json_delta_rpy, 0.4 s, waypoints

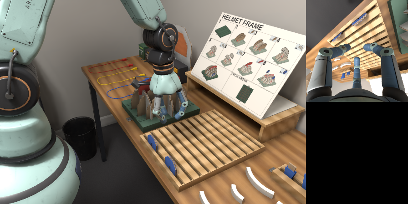R 375 -43 132, 5 -11 -99, 91 42 0, 38, tips 0 -27 146, 24 14 146, -23 14 147. Base. Camera 34 -594 587, 39 75 -53, 88 -47 -1

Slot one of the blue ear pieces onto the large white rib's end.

{"arm": {"position": {"x": -38.1, "y": -87.4, "z": -61.5}, "rotation": {"roll": 6.7, "pitch": 3.4, "yaw": -23.5}, "thumb": {"thumb_x": 0.0, "thumb_y": 0.2, "thumb_z": 0.0}, "index": {"index_x": 0.0, "index_y": -0.1, "index_z": 0.1}, "middle": {"middle_x": -0.1, "middle_y": 0.4, "middle_z": 0.1}}, "base": {"forward": 0.0, "left": -0.1, "turn_left": 0.0}}
